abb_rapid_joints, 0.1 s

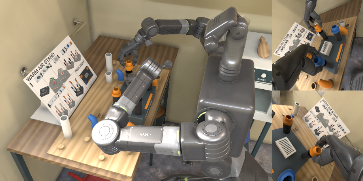R joints 78 72 -65 115 78 -66 20, 466 -293 215, 0 0 -100, 92 40 0, 34, tips 15 22 124, 24 73 126, 6 70 125, -10 43 56, -22 42 51. L joints 81 9 -72 119 53 -93 60, 353 -101 216, 0 1 -100, -77 64 1, 34, tips 15 -23 124, 24 -71 125, 6 -72 125, -10 -42 56, -22 -42 51. Torso joints 277. Base. Camera 90 770 1009, 23 -72 -65, -95 -31 0
T_ROB_R: MoveAbsJ [78.0,72.1,-65.4,115.0,78.0,-66.1,19.7], vmax, fine, tool0;
T_ROB_R: g_MoveTo 33.9;
T_ROB_R: Set_thumb [15.0,22.4,124.3];
T_ROB_R: Set_index [24.3,72.5,125.5];
T_ROB_R: Set_middle [6.2,70.2,125.0];
T_ROB_R: Set_ring [-9.9,42.8,55.9];
T_ROB_R: Set_little [-22.0,42.0,50.5];
T_ROB_L: MoveAbsJ [80.5,9.2,-71.8,118.5,53.0,-93.2,60.0], vmax, fine, tool0;
T_ROB_L: g_MoveTo 33.8;
T_ROB_L: Set_thumb [15.3,-23.0,124.1];
T_ROB_L: Set_index [24.2,-71.3,125.3];
T_ROB_L: Set_middle [5.8,-72.1,124.8];
T_ROB_L: Set_ring [-9.9,-41.9,56.2];
T_ROB_L: Set_little [-21.7,-41.8,51.3];
Set_torso [276.7];
Set_base [0.0,0.0,0.0];

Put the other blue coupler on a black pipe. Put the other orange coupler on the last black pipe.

T_ROB_R: MoveAbsJ [77.5,72.4,-65.6,115.1,78.0,-65.7,19.5], vmax, fine, tool0;
T_ROB_R: g_MoveTo 19.1;
T_ROB_R: Set_thumb [17.9,48.6,116.3];
T_ROB_R: Set_index [21.9,56.5,121.5];
T_ROB_R: Set_middle [6.2,59.1,121.1];
T_ROB_R: Set_ring [-10.0,42.4,56.1];
T_ROB_R: Set_little [-21.4,41.2,51.2];
T_ROB_L: MoveAbsJ [80.1,9.2,-72.3,118.6,52.2,-92.8,60.1], vmax, fine, tool0;
T_ROB_L: g_MoveTo 18.9;
T_ROB_L: Set_thumb [18.7,-58.5,110.9];
T_ROB_L: Set_index [22.0,-51.9,120.1];
T_ROB_L: Set_middle [5.6,-53.6,117.9];
T_ROB_L: Set_ring [-10.4,-41.4,56.7];
T_ROB_L: Set_little [-21.2,-41.3,51.6];
Set_base [-0.1,0.0,0.0];
